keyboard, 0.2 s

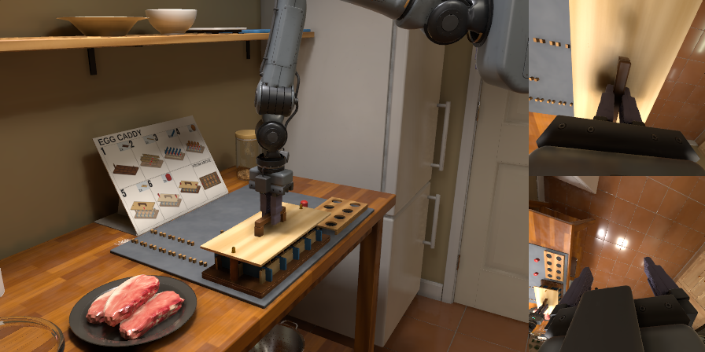R 700 116 1447, 0 100 0, 100 0 -6, 94. L 13 440 1050, 0 100 0, 84 0 -55, 15. Base. Camera 559, 0 30 95, 100 1 0

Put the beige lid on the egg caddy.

L> z15
